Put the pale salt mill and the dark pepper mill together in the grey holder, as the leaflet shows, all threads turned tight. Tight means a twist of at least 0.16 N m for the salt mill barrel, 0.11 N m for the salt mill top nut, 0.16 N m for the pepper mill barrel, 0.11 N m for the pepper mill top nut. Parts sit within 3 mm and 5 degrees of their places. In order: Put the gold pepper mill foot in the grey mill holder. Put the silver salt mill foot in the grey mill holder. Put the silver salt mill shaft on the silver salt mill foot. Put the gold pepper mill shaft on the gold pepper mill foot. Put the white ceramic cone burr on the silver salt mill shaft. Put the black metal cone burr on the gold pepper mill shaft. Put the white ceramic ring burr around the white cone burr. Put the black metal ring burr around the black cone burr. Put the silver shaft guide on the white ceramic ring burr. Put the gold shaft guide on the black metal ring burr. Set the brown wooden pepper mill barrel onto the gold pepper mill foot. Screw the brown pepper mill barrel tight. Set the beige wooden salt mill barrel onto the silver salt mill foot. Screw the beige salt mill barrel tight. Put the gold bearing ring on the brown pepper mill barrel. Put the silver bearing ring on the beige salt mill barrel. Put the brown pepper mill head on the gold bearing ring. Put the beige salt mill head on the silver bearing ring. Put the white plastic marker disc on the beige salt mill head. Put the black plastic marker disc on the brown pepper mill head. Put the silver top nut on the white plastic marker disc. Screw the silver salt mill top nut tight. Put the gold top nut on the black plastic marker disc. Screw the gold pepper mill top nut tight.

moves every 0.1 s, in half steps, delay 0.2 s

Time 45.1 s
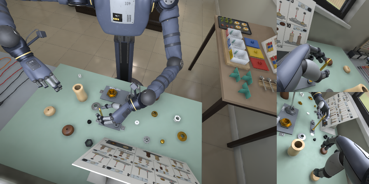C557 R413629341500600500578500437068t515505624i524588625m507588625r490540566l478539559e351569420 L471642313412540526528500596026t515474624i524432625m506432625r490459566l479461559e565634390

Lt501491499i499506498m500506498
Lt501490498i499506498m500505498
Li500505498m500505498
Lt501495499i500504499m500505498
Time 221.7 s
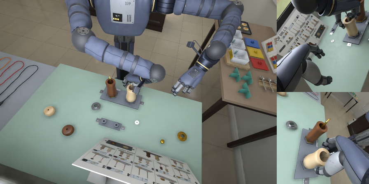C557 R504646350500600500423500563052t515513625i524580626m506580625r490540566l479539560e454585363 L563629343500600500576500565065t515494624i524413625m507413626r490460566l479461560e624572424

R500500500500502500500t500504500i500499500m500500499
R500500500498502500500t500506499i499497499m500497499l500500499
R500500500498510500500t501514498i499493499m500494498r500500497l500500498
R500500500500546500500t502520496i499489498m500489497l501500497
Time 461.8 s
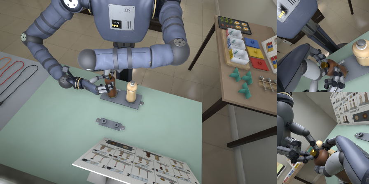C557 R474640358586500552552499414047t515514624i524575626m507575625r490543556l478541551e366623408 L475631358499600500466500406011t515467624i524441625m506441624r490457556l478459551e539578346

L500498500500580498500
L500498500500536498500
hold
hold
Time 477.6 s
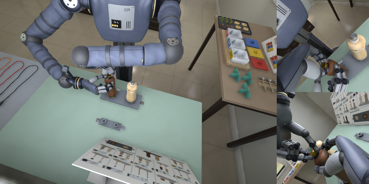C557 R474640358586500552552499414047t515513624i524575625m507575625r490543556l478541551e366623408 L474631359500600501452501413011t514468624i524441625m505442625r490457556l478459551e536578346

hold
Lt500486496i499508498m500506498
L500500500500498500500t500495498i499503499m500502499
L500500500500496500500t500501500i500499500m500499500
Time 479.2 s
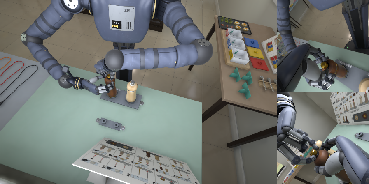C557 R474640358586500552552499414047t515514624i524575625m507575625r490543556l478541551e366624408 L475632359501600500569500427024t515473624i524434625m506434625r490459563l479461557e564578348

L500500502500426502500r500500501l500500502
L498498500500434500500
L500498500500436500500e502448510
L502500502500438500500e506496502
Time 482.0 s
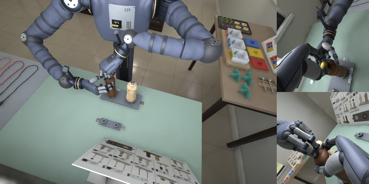C557 R474640358586500551551499414047t515513624i524575625m507575625r490543556l478541551e366623408 L475631359500600500590500544012t516467624i524440625m506440625r491460562l479461556e575578352

Li498509497l500500498
Lm499507497r499499497
L498500500500504500500t501483494i497510497m499508497l500499499
L498500500500524500500t502476491i497513495m499511495l500499499
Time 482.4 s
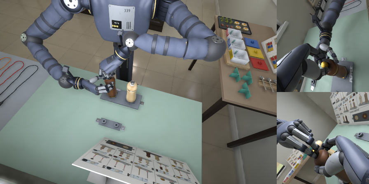C557 R474640358586500551551499414047t515514624i524575625m507575625r490543556l478541551e366624408 L475631358500600500594500535012t516467624i525440625m506440625r491460559l479461553e577577353

L500500500500546500500t502475490i497514495m500511495r500499499
L500500500500556500500t502474490i498515495m500511495l500499499
L500498500500554500500t502473489m500512495r500499499
L500498500500534500500i497515494r500499499l500499499
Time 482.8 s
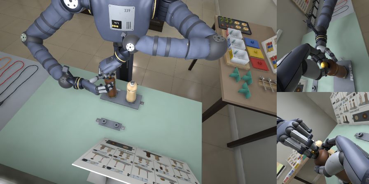C557 R474640358586500551551499414047t515513624i524575625m507575625r490543556l478541551e366624408 L475631359500600500599500514011t516466624i524440625m506441625r490459557l479460552e578576353

Lt502472488i496515494m500512494
L500500502500502500500
Lt502471487i496516494m499513494r499499499
hold
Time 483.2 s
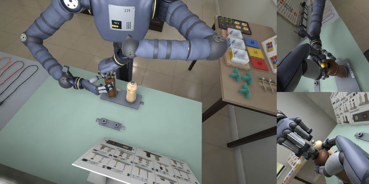C557 R474640358586500551551499414047t515513624i524575625m507575625r490543556l478541551e366624408 L475631358500600500600500494010t516466624i525441626m506441625r490458556l478459551e578575353

L500500500500506500500
L500500500500532500500i497516493r500499500
L500500500500562500500e476540492
L498500500500560500500
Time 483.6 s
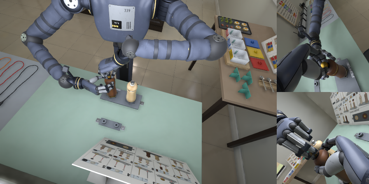C557 R474640358586500551551499414047t515514624i524575625m507575625r490543556l478541551e366624408 L475631359500600500599500489010t515466624i524441626m505442625r489457556l478459551e578576353

L498500500500532500500
L500500502500510500500
hold
Rt504533493
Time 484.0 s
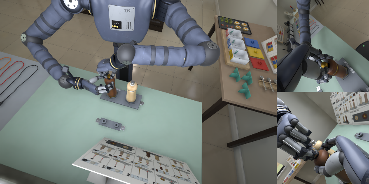C557 R474640358586500551551499414047t515513624i524575625m507575625r490543556l478541551e366624408 L474631358500600500591500458009t516466624i525441625m505442625r490457556l478459551e574582352

hold
L500500500500514500500
L500500500500536500500
L500500500500540500500
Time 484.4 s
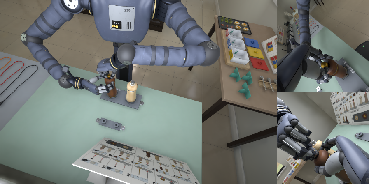C557 R474640358586500551551499414047t515513625i524574625m507575625r490543556l478541551e366624408 L475631358500600500590500457009t516466624i525441625m505442625r490457556l478459551e574582352

L498500502500524500500
hold
L500498502
Lt499471487i495517493m501511494
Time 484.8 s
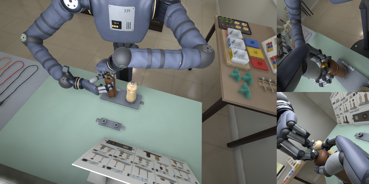C557 R474640358586500551551499414047t515513625i524574625m507575625r490543556l478541551e366624408 L474631358500600500579500439009t517466624i525441625m505442625r490457556l478459551e570584351

L500500500500512500500
L500500500500532500500
L500500502500536500500
hold
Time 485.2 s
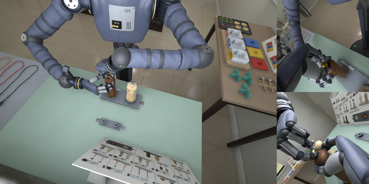C557 R474640358586500551551499414047t515513625i524574625m507575625r490543556l478541551e366624408 L475631358499600500575501434010t517466624i524440626m506442625r490457556l478459551e569585350

hold
Lt498471487
hold
hold
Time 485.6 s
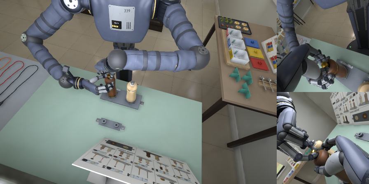C557 R474640358586500551551499414047t515513625i524574625m507575625r490543556l478541551e366624408 L474631358499600500567501425010t517466624i523440626m506442625r490457556l478459551e566586349

L500500500500518498500
L500500500500534498500t497471487
L500500502500526500500
hold
hold
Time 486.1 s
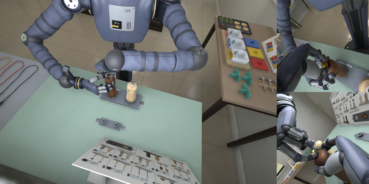C557 R474640358586500551551499414047t515513625i524574625m507575625r490543556l478541551e366624408 L475631358500600500557500418010t517466624i523440626m506442625r490457556l478459551e563586349

L502500500500518500500t496471487
L500500500500532500500
L498500500500526500500
hold
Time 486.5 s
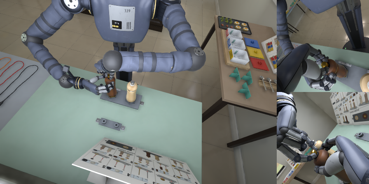C557 R474640358586500551551499414047t515513625i524574625m507575625r490543556l478541551e366624408 L475631358499600500550500413010t517466624i523440626m506442625r490457556l478459551e561587348

Lt495471487
hold
hold
L498500500500504498500
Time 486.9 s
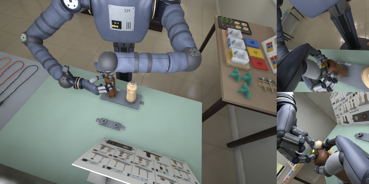C557 R474640358586500551551499414047t515513625i524574625m507575625r490543556l478541551e366624408 L475631359499600500540501408011t517466624i523440626m507440625r490457556l478459551e558587348

L500500500500518498500t494471487i498517493e482490496
L500500500500532500500
L500500500498524500500
L500500502500510500500
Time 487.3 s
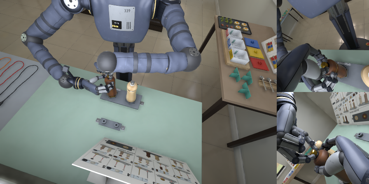C557 R474640358586500551551499414047t515513625i524574625m507575625r490543556l478541551e366624408 L475631359500600501538500408011t517467624i523440626m507441625r490457556l478459551e556587347

hold
L502500500
Lt504473489m499511495
L502498500498504500500
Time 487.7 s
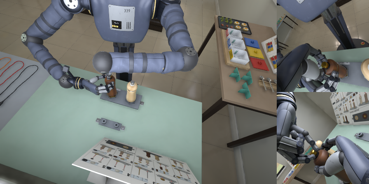C557 R474640358586500551551499414047t516513625i524575625m507575625r490543556l478541551e366624408 L474631359500600501525501403009t508465623i523440626m507442624r490457556l478459551e554586347

L502498498498518500500t515482493i498516494m499510495
L502500496498530500500
L502500496500522498500m498513494
Rt501530493i498480496m499480494 L502500496500508498500t511488495i497512495m497515493
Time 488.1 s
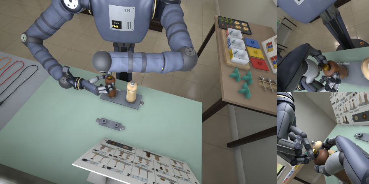C557 R474640357586500551551499414047t517515625i524577626m507577625r490543556l478541551e366624408 L474631359499600500520500402000t505448617i523446624m507443624r490457556l478459551e552586347

Lt511488495
hold
Rt501523495i498485497m499485496 Lt511489495
R500500506502498500500t500508499i499495499m500495499 Lt510498499i498503498m501510494r500501502l500501501
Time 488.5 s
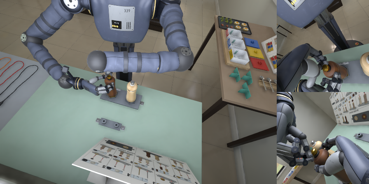C557 R474640357586500551551499414046t517516625i525577626m506577625r490543556l478541551e366624408 L474631359500600501509501400000t506447617i524450623m505442626r490457556l478459551e549586346

Rt500499500i500501500m500501500e502502506 L502502494498498500500t506516505i500491501m501497498r500501504l501502506
Rt500497500i500502500m500501500 L502502494498496500500t503529507i500482502m501488499r500504507l501502505
R500502504500500500500t500495500i500502500m500501500e504510512 Lt503529507i501481502m501488500r500502508
Rt500494500i499501500m500501500e504512512 L504504494500496500500t505532507i500486501l500500502
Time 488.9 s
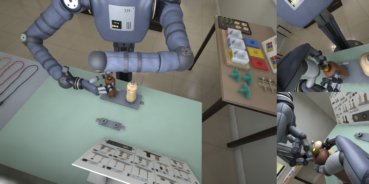C557 R474640357586500551551500414049t517516625i525579626m506580626r490543556l478541551e366624408 L474631359500600500510500400000t507448617i523448623m506441625r490458558l478460552e550586346

Rt499489500i498505500m500506499r500500503l500499504 L504506494500490500500t508530505l500500502
Rt499486500i498511500m500512499r500499504l500499503e504506508 L504504496500456498500t512525503m500499500
R500498500i499510499m500510499r500498507l501498506 L500500500500420500500t504504500r500500501l500500502
R490498494t499495500r500499504l500500503e506510512 L502500500500402500500t500494500e588494515
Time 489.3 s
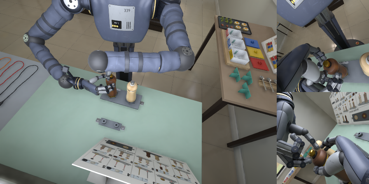C557 R474641358586500551551500414061t517509625i525585626m506585626r490543556l478541551e367626410 L474631359500600500513500401034t512478624i524429625m507429625r490460565l478461557e551586347

R478498486r500500504l500500503e506512514 L504498500500398502500t498491500
R462500478r500500502l500500502e506514516 L500498500500398502500l501500501
R452500474r500500502e504508510 L498500500500398502500
R456500476r500500502e504506506 L498498502500406502500
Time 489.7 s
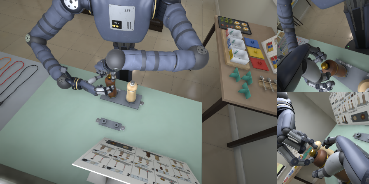C557 R472640356586500551551500414081t515499625i524595625m506595625r490541562l478540556e368628412 L475631358501600499571499429037t516481625i524428625m506429625r490460566l478461559e567585349

R464500480r500500502l501500501e506506504 L500498502500414502500t500499500e532472512
R476500486e506506502 L500492502500430502500e518500508
R488498492r500499501e502504500 L500478500500446502500e508506504
Rl500499501 L500470500500458500500
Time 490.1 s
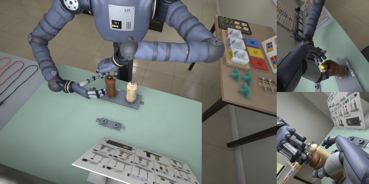C557 R463640351586500551551500414081t515499625i524595625m506595625r490541565l478540558e369629414 L475631358501600500600499491035t515478625i524428625m506429625r490460566l479461559e578578353

R500500500 L500466500500462500500
L498466500500464500500
L500468500500462500500
L500474500500470500500
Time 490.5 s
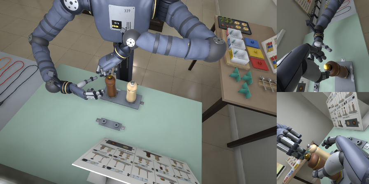C557 R461640350586500551551500414081t515499625i524595625m506595625r490540566l479539559e369630414 L475626358500600500597500525034t516478625i524428625m506429625r490460566l479461559e578577353

hold
L500496500
hold
hold
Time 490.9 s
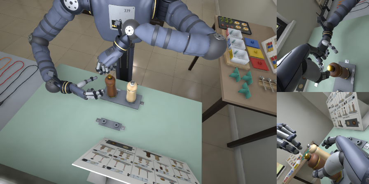C557 R461640350586500551551500414081t515499625i524595625m506595625r490540566l479539560e369630414 L474621358499600500590501544034t516478625i524428625m506429625r490460566l479461559e576574353

R490486494492496512500 L520494494502498498500
R478472488484494524500 L542486486502496498500
R470466484482492530500 L564484479500494500500
R470468484482492530500 L582488475500494500500
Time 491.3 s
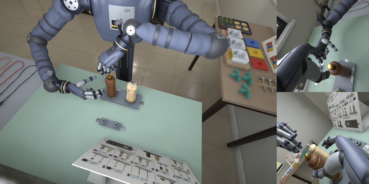C557 R459639349585507553553500415081t515499625i524595625m506595625r490540566l479539560e368628413 L477620358500600500589499545034t516478625i524428625m506429625r490460566l479461559e578574353

R468472482480492530500 L596492469500492500500e595498565
R466474482478492530500 L600496467500492500500e595502575
R464476482478492530500 L602500467500492500500e589504583
R464480482480492530500 L602504465500492500500
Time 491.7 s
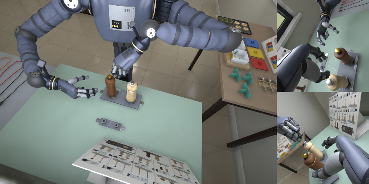C557 R452633345577533554558500418081t515499625i524595625m506595625r490540566l479539560e361617408 L495617352500600500587500549034t516478625i524428625m506429625r490460566l479461559e595573363

R464482482480492530500 L604506463500492498500
R464482482478492528500 L604510465500492498500
R464484482476492528500 L602512465500492500500
R464486482476492528500 L602512465500490500500
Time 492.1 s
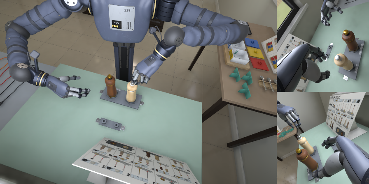C557 R444630341564557551562500422081t515499625i524595625m506595625r490540566l479539560e358609404 L517618344500600500584500554034t516478625i524428625m506429625r490460566l479461559e612575382

R464486484476492528500 L602514467500490500500
R464488484478492528500 L602518467500492498500
R464490482476492526500 L598522467500492498500
R462490482476492526500 L592522467500492500500
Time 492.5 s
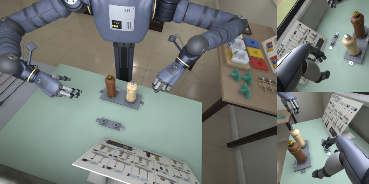C557 R436628337548577542567500426081t515499625i524595625m506595625r490540566l479539560e357603402 L539621337500600500580500560034t516478625i524428625m506429625r490460566l479461559e621577399

R462492482476492526500 L580524473500494500500
R464494484474492526500 L566524479500494500500
R464498484474492526500 L548522484
R464500484474492526500 L532518488500496498500
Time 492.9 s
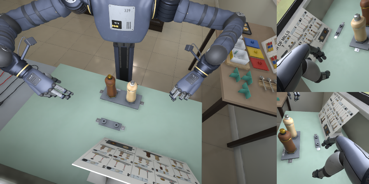C557 R427627333530591530571500430081t515499625i524595625m506595625r490540566l479539560e356599401 L558626331500600500577500564034t516478625i524428625m506429625r490460566l479461559e624578409

R462504484474492526500 L516510494
R464506486474492524500
R470512488476492520500
R478514492480494518500
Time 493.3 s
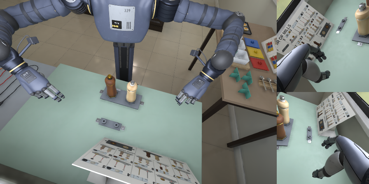C557 R419627328510599512575500434081t515499625i524595625m506595625r490540566l479539560e354596403 L564629329500600500575500566034t516478625i524428625m506429625r490460566l479461559e624579411

R486510496488496510500 L500500500
hold
hold
R502500500500500500500
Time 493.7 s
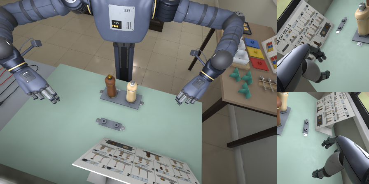C557 R414629326500600500578500437081t515499625i524595625m506595625r490540566l479539560e353594406 L564629329501600500575500566034t516478625i524428625m506429625r490460566l479461559e624579411

hold
hold
hold
hold
hold
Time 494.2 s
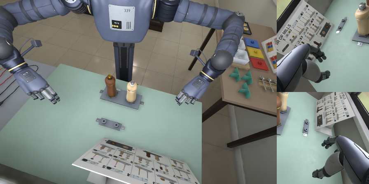C557 R414630326500600500578500437081t515499625i524595625m506595625r490540566l479539560e353594406 L564629329501600500575500566034t516478625i524428625m506429625r490460566l479461559e624579411

hold
hold
hold
hold
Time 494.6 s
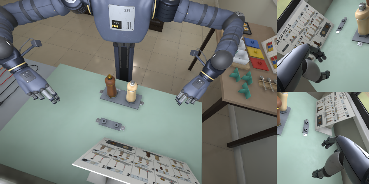C557 R414630326500600500578500437081t515499625i524595625m506595625r490540566l479539560e353594406 L564629329501600500575500566034t516478625i524428625m506429625r490460566l479461559e624579411

hold
hold
hold
hold
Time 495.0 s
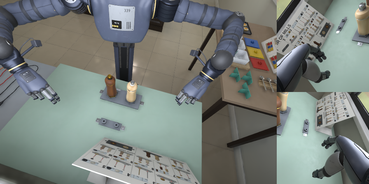C557 R414629326500600500578500437081t515499625i524595625m506595625r490540566l479539560e353594406 L564629329501600500575500566034t516478625i524428625m506429625r490460566l479461559e624579411

done
